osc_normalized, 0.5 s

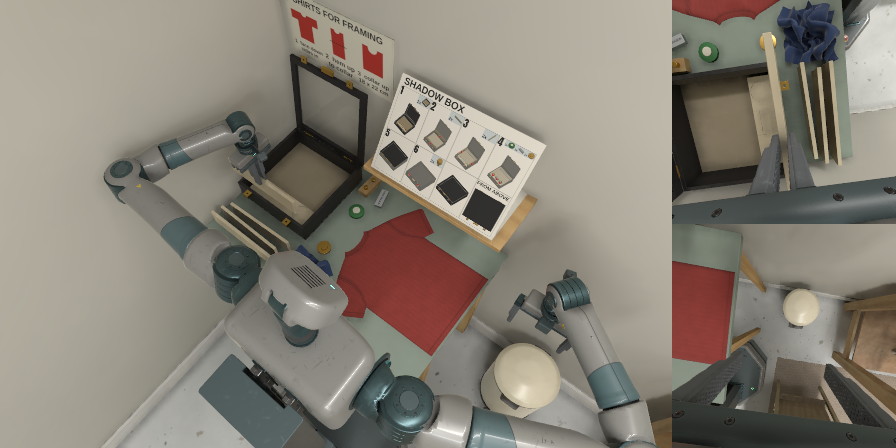R 480 -375 279, 0 0 -100, 1 -100 0, 128. L 408 575 256, 0 -1 -100, -100 1 0, 11. Base. Camera -76 -301 1565, 33 37 -87, 63 -77 -9

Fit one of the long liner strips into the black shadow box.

[0.000, 0.002, 0.001, 0.000, 0.000, 0.000, -1.00, -0.017, 0.125, 0.001, 0.000, 0.000, 0.000, 1.00, 0.000, 0.000, 0.000]
